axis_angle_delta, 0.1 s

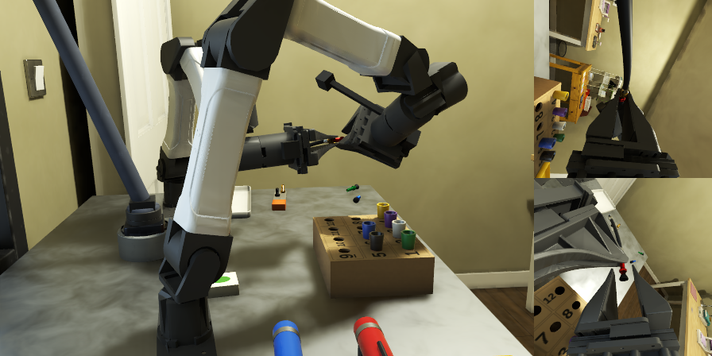R 367 -36 196, -6 88 -48, 50 44 74, 30. L 353 -12 188, 100 0 6, -6 12 99, 11. Camera 65 -876 340, 18 95 -24, 98 -19 -3

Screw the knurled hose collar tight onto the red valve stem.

right position: 0.0 0.0 0.0; rotation: 0.08 -1.00 0.06 0.1
left position: 0.0 0.0 0.0; gripper: 0.8
